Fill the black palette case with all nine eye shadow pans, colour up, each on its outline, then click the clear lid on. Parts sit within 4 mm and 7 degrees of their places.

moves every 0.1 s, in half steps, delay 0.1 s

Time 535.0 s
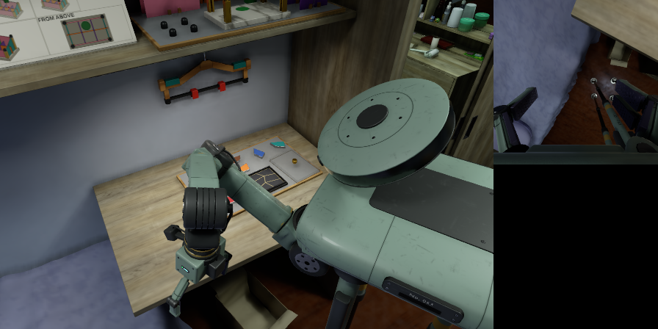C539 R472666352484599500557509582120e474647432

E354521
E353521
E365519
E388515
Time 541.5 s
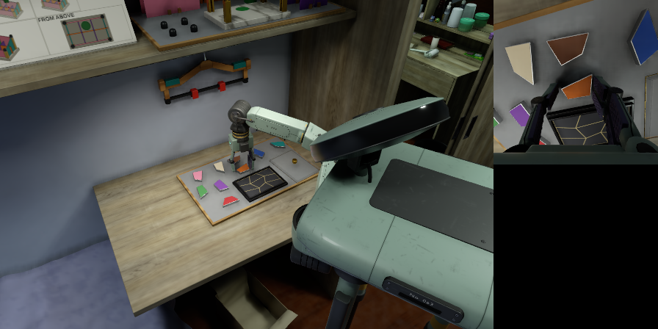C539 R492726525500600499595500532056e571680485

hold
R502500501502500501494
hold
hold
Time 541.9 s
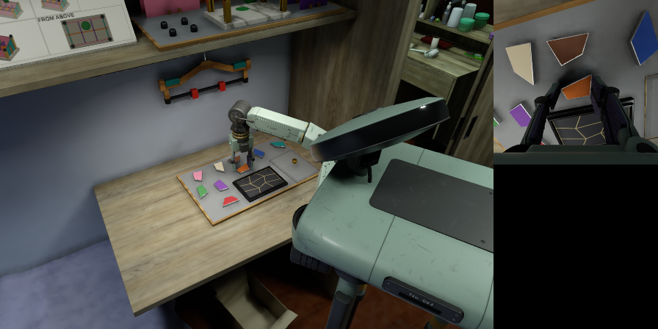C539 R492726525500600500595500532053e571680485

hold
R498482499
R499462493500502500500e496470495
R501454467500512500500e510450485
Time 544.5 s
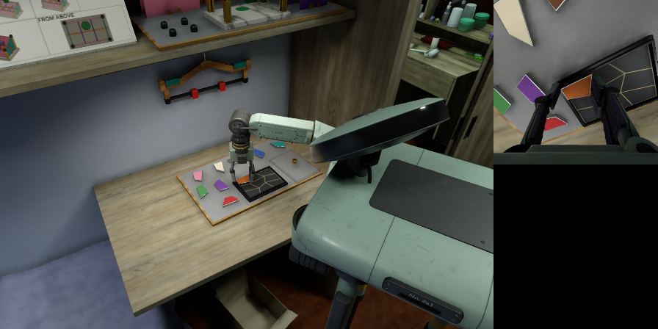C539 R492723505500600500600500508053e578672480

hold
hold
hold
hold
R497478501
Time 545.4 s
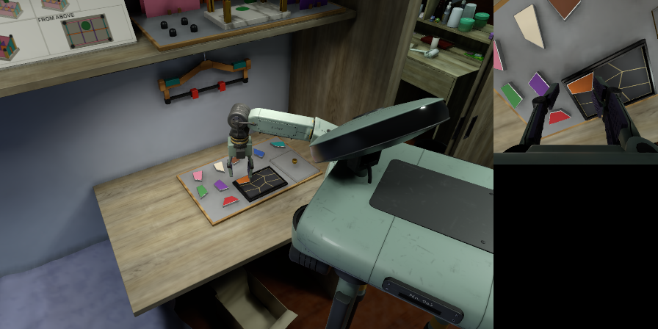C539 R488716506497600504600503508057e576669480

R386494511530504525497
R386500511529502526500
R395502511527502525500
R417502509523502521500e464508513
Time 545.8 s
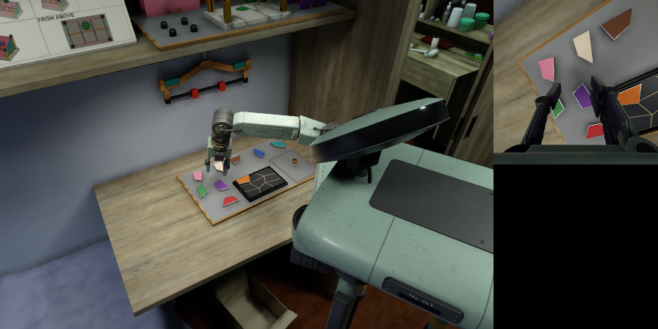C539 R466715508481595523598518508051e566667483

R448500505515500515500
R474502502
hold
R500500500502500501500
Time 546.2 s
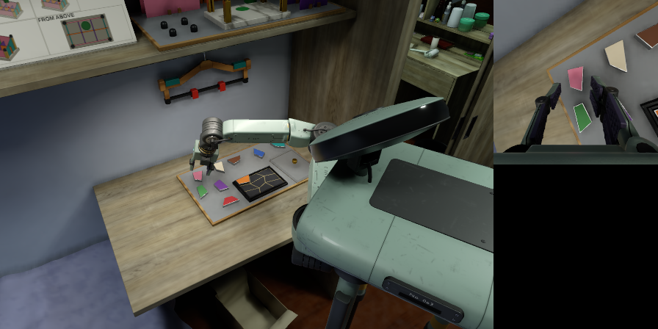C539 R453715510472590534596527510051e560668485

hold
hold
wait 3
R501500503
hold
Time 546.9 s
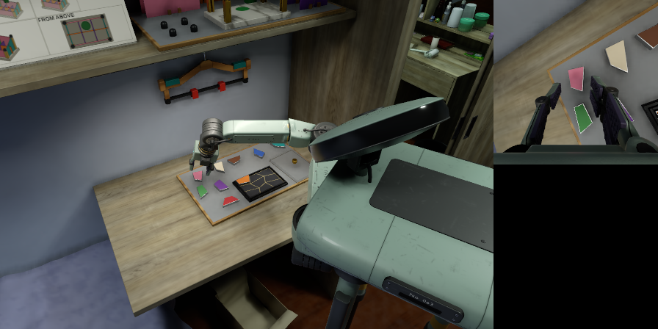C539 R453715509471589535596527510051e560668484

hold
hold
R495506506488500492500
R489514512478500482500
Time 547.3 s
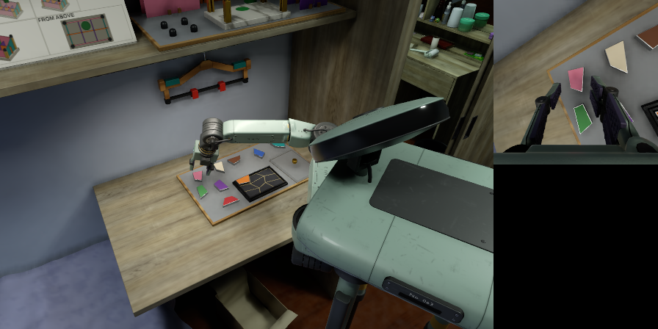C539 R453715510472590534596526510051e560668484

R483522520466500471500
R478528525458500464500
R481530519462500469500
R486534513474500477500
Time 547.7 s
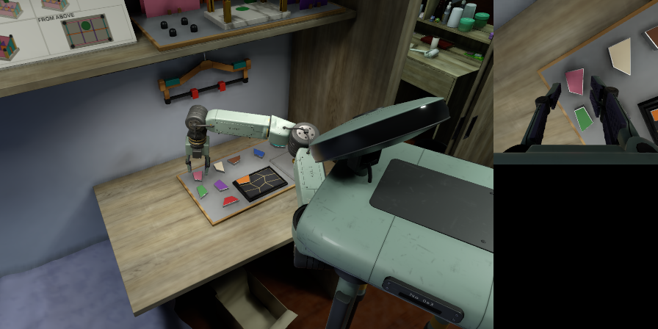C539 R449720514492599509600507505051e544670487

R494530508488500489500
R499524502497500496482
R502514501
R500506500
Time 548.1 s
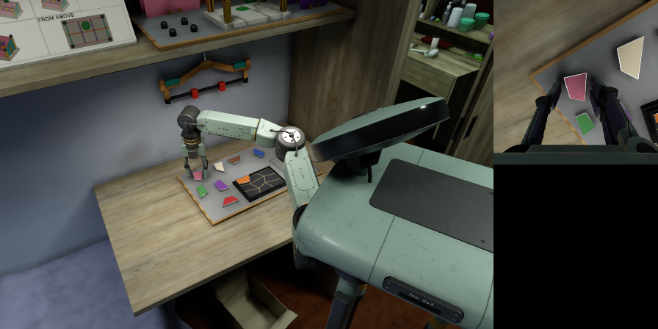C539 R448726515500600499600500505048e533674487

hold
hold
R500500500500500500493
hold
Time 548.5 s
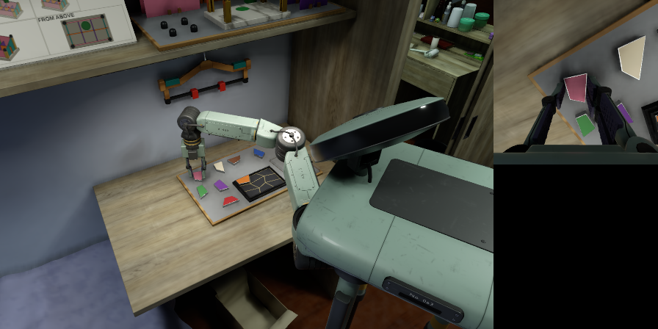C539 R448726516500600500600500505037e533674487

hold
R500478500
R506456497500494500500
R530452486500470500500
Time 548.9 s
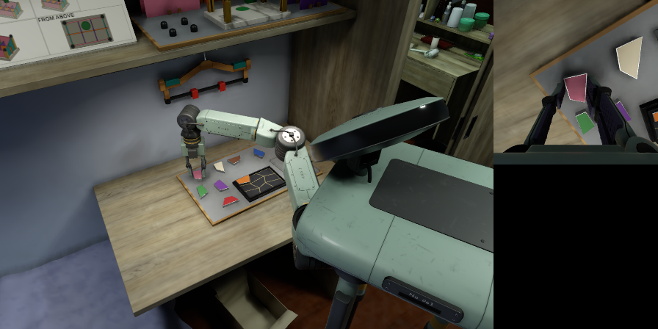C539 R448723516500600500600500506036e533673487

R556464475500446500500
R577482465500428500500
R584494460500420500500
R589498458498414499500
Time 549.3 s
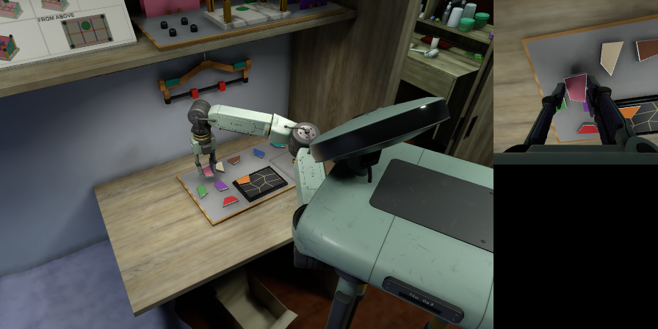C539 R461717509500600501588500547036e544670487

R587498457496414498500e587524493
R589500458498412499500e589514485
R589500458498414499500e590496475
R590498457498414499500e587498471
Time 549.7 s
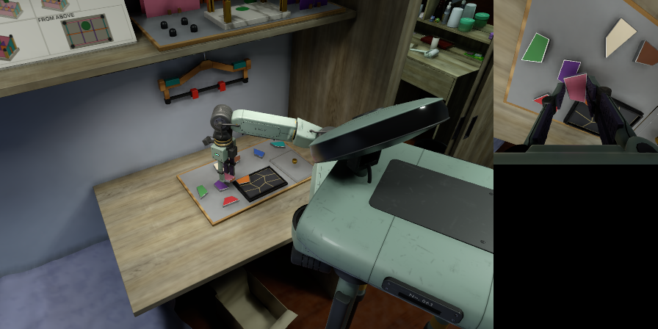C539 R479717501499600501543500590036e564673485

R587498458499416497500e586492464
R581500461499420497500e580496463
R571502467498430499500e566512469
R548512477498452499500e547506475
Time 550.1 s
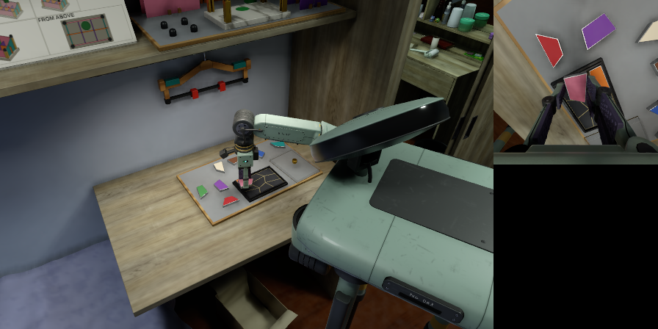C539 R497716492500600501485499599036e583672477

R526522489498474499500e526490480
R510516494498490499500e510488489
Re505496496
R500500500500500500500
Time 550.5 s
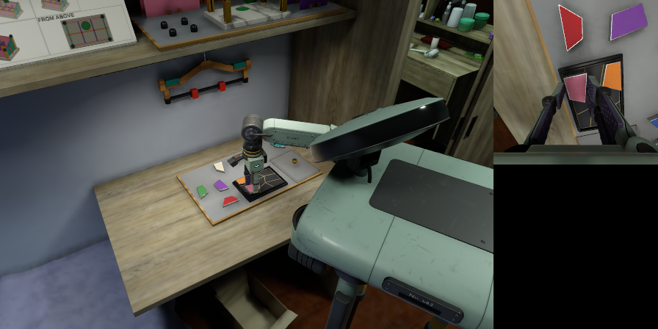C539 R502719489500600500468500595036e590672473

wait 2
R500502500
R500504500500498500500
R500508500
R500510500
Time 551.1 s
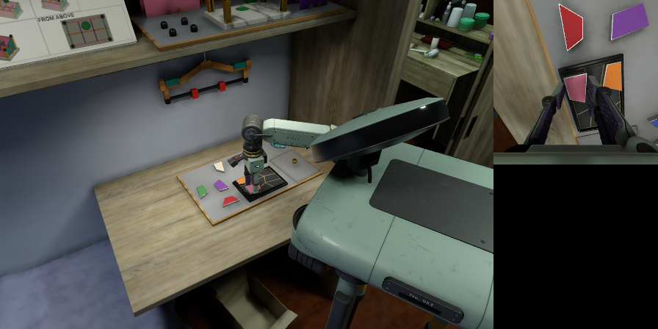C539 R502720489500600500468500595036e590672473

R500512500
R500514500
R499512497
R498508495
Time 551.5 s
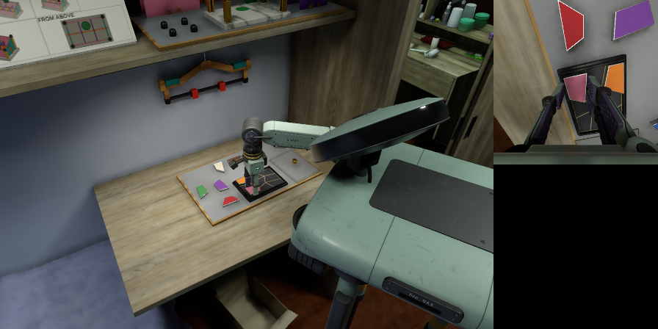C539 R502722490500600500467500594036e590673473

R498504495
hold
hold
R500500500500500500510
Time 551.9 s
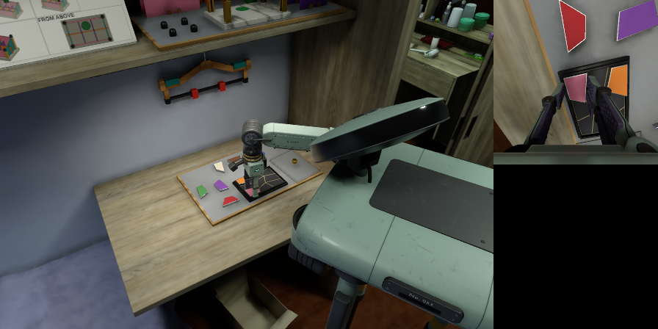C539 R502723489500600500467500595036e591673473

R500500500500500500507
hold
hold
hold
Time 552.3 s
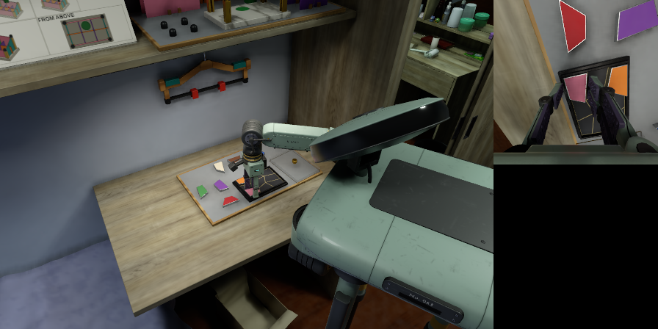C539 R502723489500600500467500595044e591673473

hold
R502478501
R503460506
R516458535506504501500
R529468569515506501503
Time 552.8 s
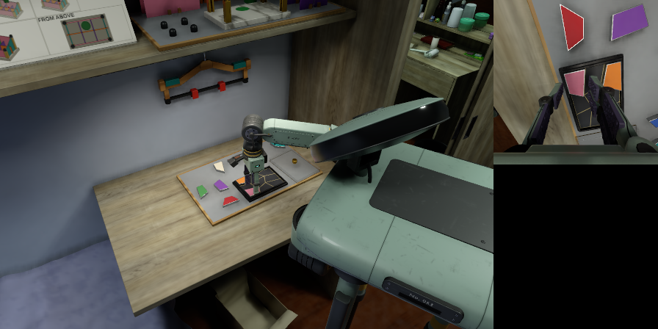C539 R503718490500600501467499595044e590671473

R541482594520508501500
R544494602521508502500
R545500604521510502500
R548500606523510503500
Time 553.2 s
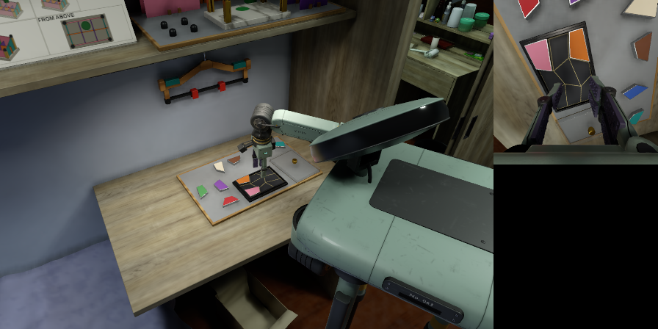C539 R511715510499599514473486595047e594671470

R548502606523508503500
R547502605523508503500
R546502607523508503500
R546502607522508505503
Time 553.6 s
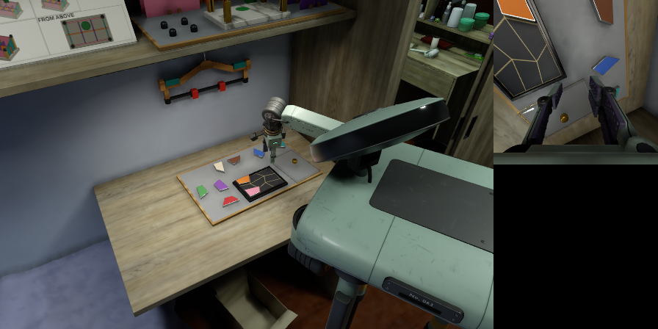C539 R521715532498595530480471593047e598673468

R544502602522508505500
R540502593522508505500
R530502572518506505500
R521502547512504504500
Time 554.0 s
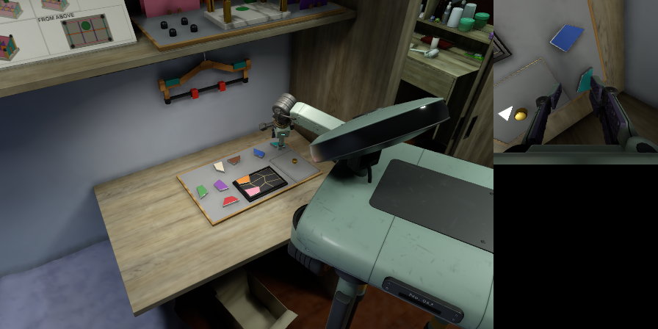C539 R530715552497590543487457589050e599676468

R509500525
hold
hold
R500500500
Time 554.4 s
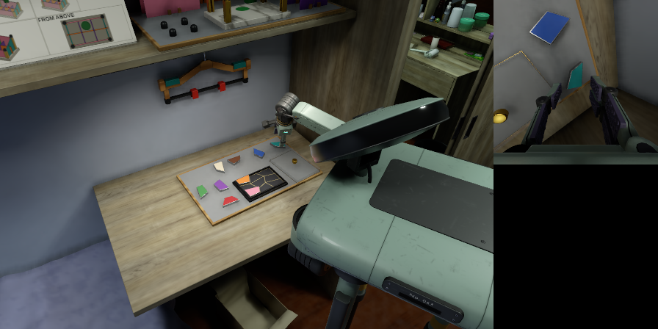C539 R532715557497588546488453588050e599678468

R501502503498500499500
R500506509488500498500
R499512515472500497500
R497520523459500497500
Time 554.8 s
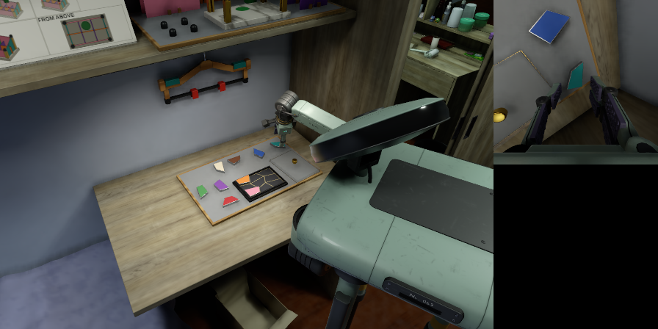C539 R532716558497591541488459590050e598677470

R496524529448500496500
R495526527452500497500
R496528521463500497500
R501530512477500497500
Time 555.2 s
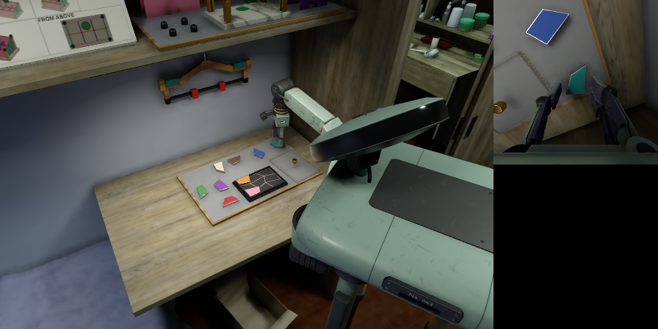C539 R531721564499600507487493599050e578678481

R500528504492500498482
R502520501
hold
R502500501500500500500
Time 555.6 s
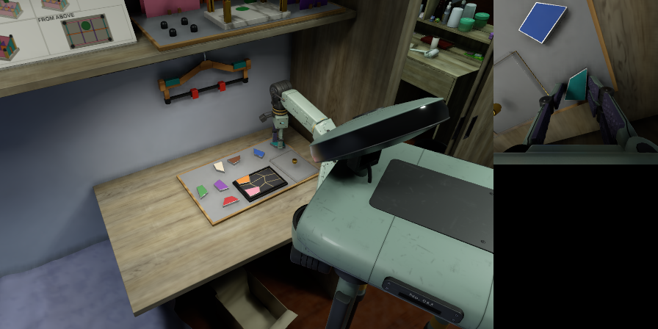C539 R531726565500600500487500599039e571680485

R499500502
hold
R500500500500500500494
hold
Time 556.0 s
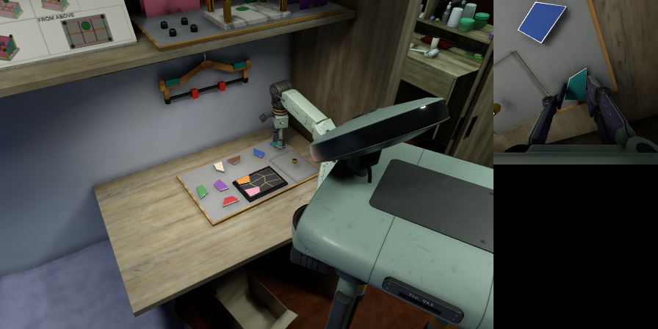C539 R531726565500600500487500599036e570680485

hold
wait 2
R498478499
R497458492500498500500
R487452460500490500500
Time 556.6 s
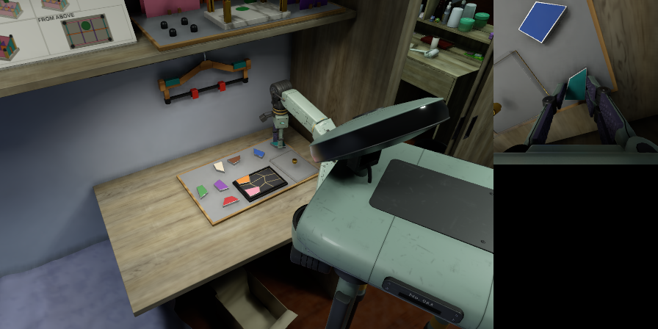C539 R532725565500600500487500599035e570680485

R478464425500482500500
R468478402500474500500
R464492391497472501500
R461498385497470501500e554478465
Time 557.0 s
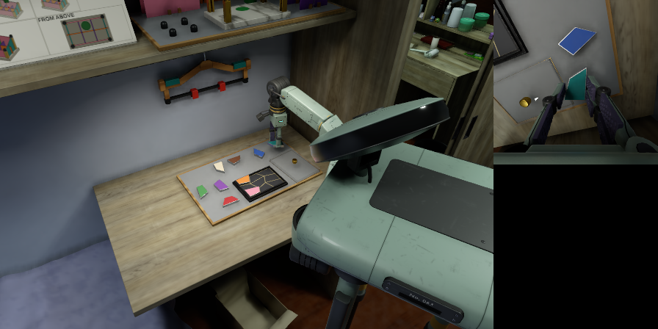C539 R527717551500600501475499597035e580675480

R461498388497470501500e544474467
R464498391497472501500
R468502402497474501500
R477512432497482501500
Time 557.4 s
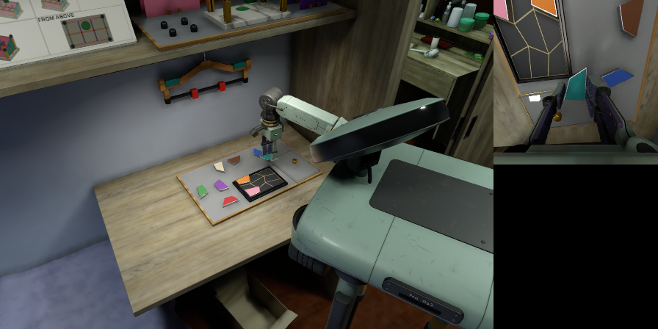C539 R519716528500600501455499589035e590672473

R488520462497490501500
R495518484
hold
hold
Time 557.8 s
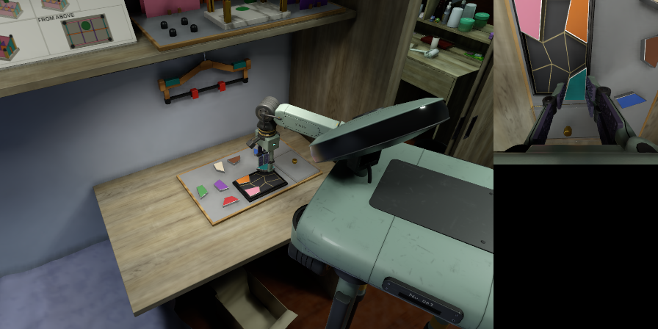C539 R516719518500600500447500585035e592673472

hold
R500502500
R498504499
R498508499
R500510500
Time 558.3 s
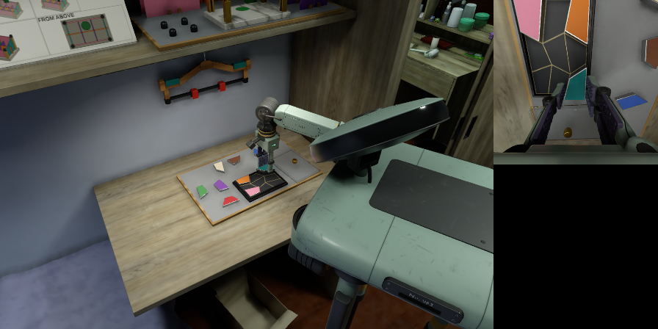C539 R516720518500600500447500585035e592673472

R500512500
R500512500
R501510503
R502508505
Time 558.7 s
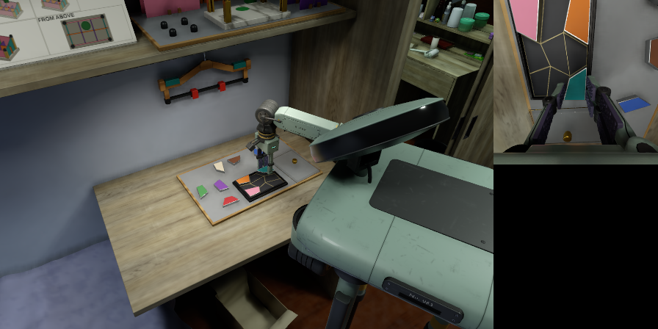C539 R516722518500600500447500585035e593674472

R502506505
hold
hold
R499500502500500500510
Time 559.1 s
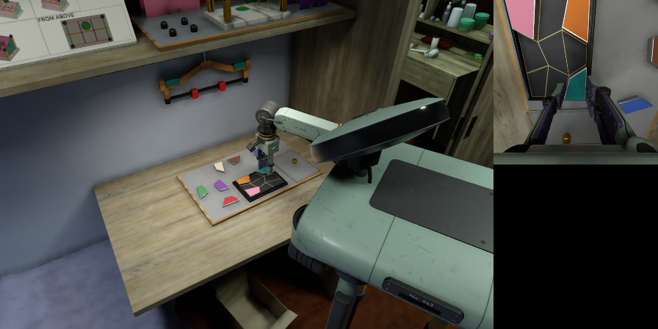C539 R516723518500600500447500585035e593675473

R499500502500500500507
hold
hold
hold
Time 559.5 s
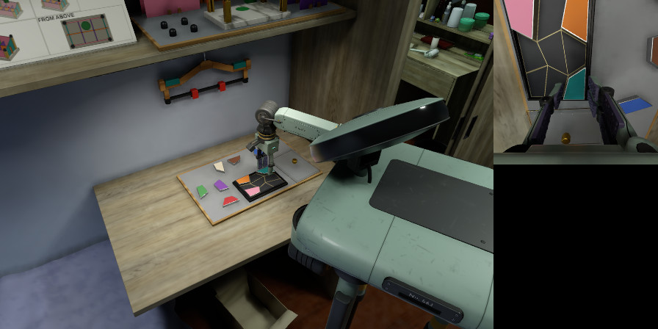C539 R516723519500600500447500585043e592675473

hold
R500478500
R493456496502496501500
R465456480507476504500
R433470463512454508503
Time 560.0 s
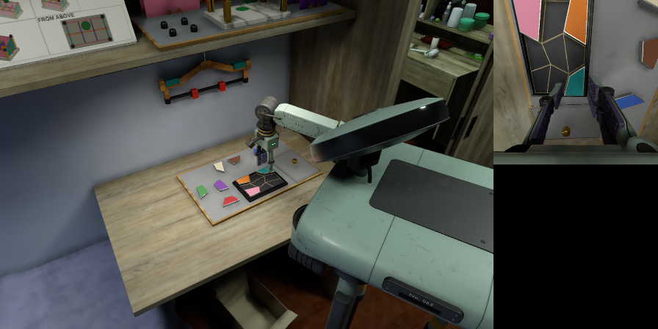C539 R514717518499600501444499583043e592673472

R409486453517436511500
R396494444521426511500
R394498443525426508500
R389500440529424506500
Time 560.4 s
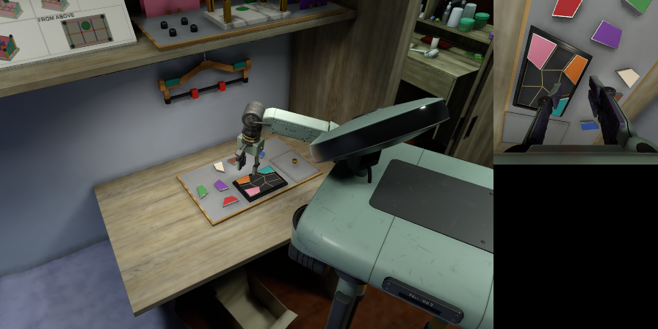C539 R495715507489599512413485547046e588673475

R391502441529426504500
R393500442530426502500
R403500448530434500500
R414500453528444499500
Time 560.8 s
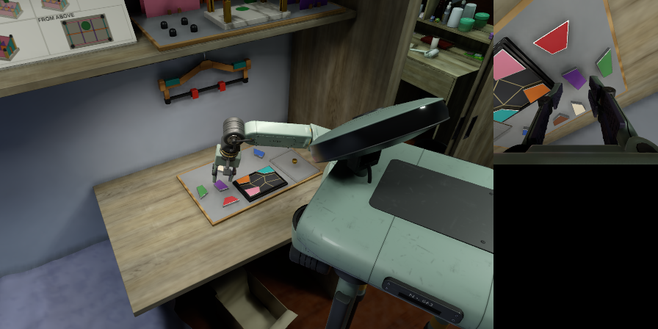C539 R472714495478594525403479491046e576674481

R438500468521460499500
R461500480513474500500
R480500490507486499500
hold
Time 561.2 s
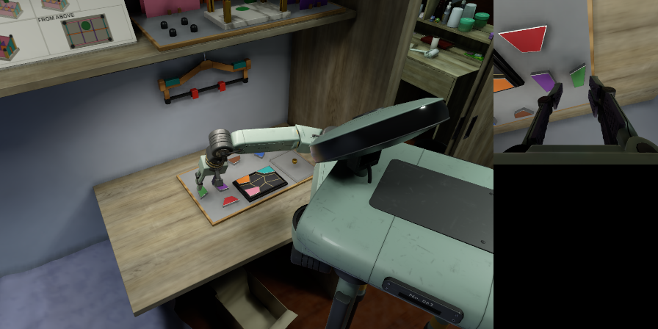C539 R460715488471591531409484463046e566672484

hold
hold
R495506506490500493500
R489514512480500483500
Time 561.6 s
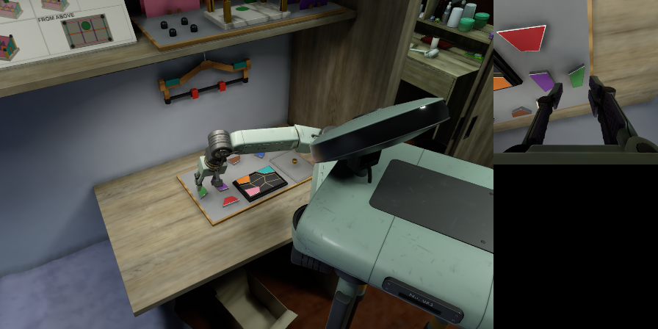C539 R460715488472591530409484462046e566672484

R482524518468500470500
R479530523462502465500
R481532519468502470500
R487532511479500480500
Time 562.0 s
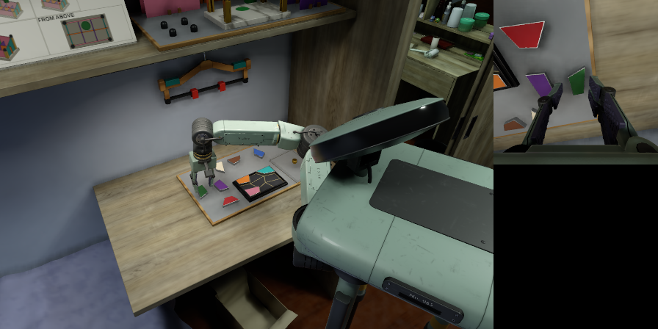C539 R456720493493599507406496465046e552673487

R495528506490500488500
R499524502497500496484
R500516500
hold
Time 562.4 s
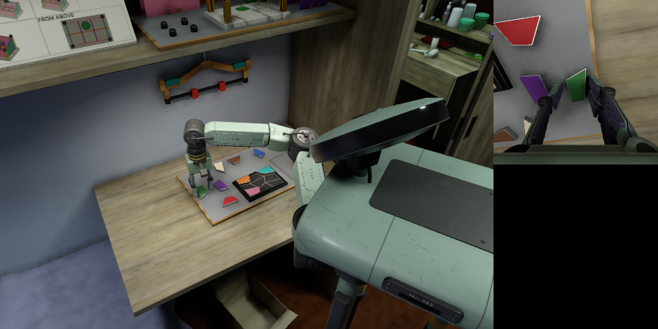C539 R455726494500600500406500465044e544675488

hold
hold
R500498500500500500494
hold
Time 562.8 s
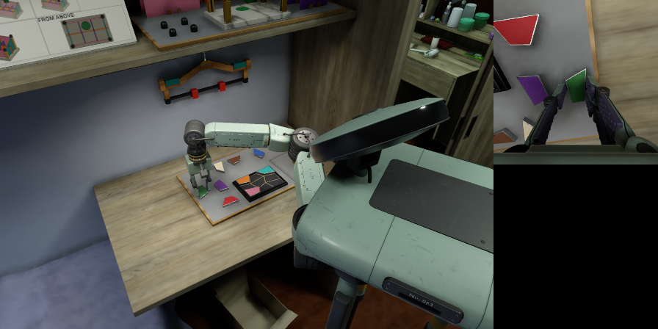C539 R455726494500600500406500465033e544676488

R500500500
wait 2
R502478501
R506458501500504500500
R534454504500522500500
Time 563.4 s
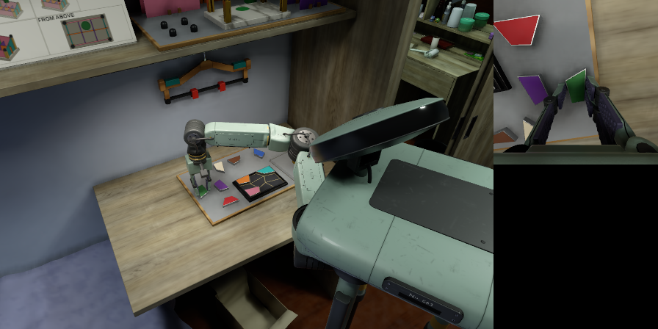C539 R455725494500600500406500465033e544675488

R565464509500544500500
R593478512500560500500
R610492514498572499500
R616498515498576499500
